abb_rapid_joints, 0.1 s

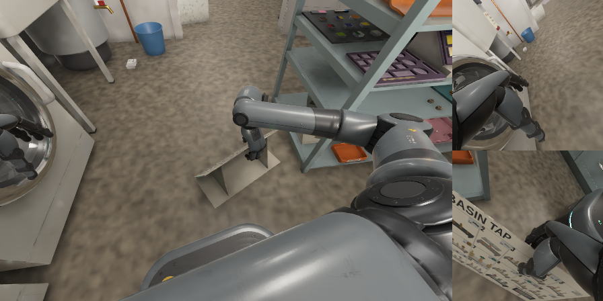R joints 36 62 -51 114 74 -96 -143, 484 -256 248, 38 11 -92, -88 -25 -40, 37, tips 16 20 123, 26 74 124, 6 74 124, -15 74 121. L joints 7 64 6 139 55 -91 42, 484 301 483, -1 0 -100, -100 0 1, 96, tips 17 11 122, 29 -105 124, 6 -105 125, -18 -105 121. Torso joints 77. Base. Head -20 55. Camera 118 -25 821, 54 -20 -82, -34 -94 0
T_ROB_R: MoveAbsJ [35.7,62.4,-51.3,113.8,74.0,-96.0,-142.6], vmax, fine, tool0;
T_ROB_R: g_MoveTo 37.4;
T_ROB_R: Set_thumb [16.3,19.9,123.2];
T_ROB_R: Set_index [26.0,74.0,124.5];
T_ROB_R: Set_middle [5.6,73.7,124.4];
T_ROB_R: Set_ring [-15.0,74.0,120.7];
T_ROB_L: MoveAbsJ [6.7,64.3,6.0,138.9,55.0,-91.0,42.2], vmax, fine, tool0;
T_ROB_L: g_MoveTo 96.0;
T_ROB_L: Set_thumb [16.7,10.9,122.5];
T_ROB_L: Set_index [28.9,-104.8,123.8];
T_ROB_L: Set_middle [5.6,-105.2,125.0];
T_ROB_L: Set_ring [-17.8,-104.7,121.1];
Set_torso [76.5];
Set_base [0.0,0.0,0.0];
Set_head [-20.1,54.9];

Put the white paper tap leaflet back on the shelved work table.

T_ROB_R: MoveAbsJ [35.6,62.5,-51.3,114.0,74.0,-95.9,-142.5], vmax, fine, tool0;
T_ROB_R: g_MoveTo 34.2;
T_ROB_R: Set_thumb [17.3,22.9,123.2];
T_ROB_R: Set_index [26.0,71.0,124.5];
T_ROB_R: Set_middle [5.6,70.7,124.4];
T_ROB_R: Set_ring [-15.0,71.0,120.7];
T_ROB_L: Set_thumb [16.7,11.1,122.8];
T_ROB_L: Set_index [28.4,-104.8,123.8];
T_ROB_L: Set_middle [5.6,-105.3,125.0];
T_ROB_L: Set_ring [-18.1,-104.7,121.1];
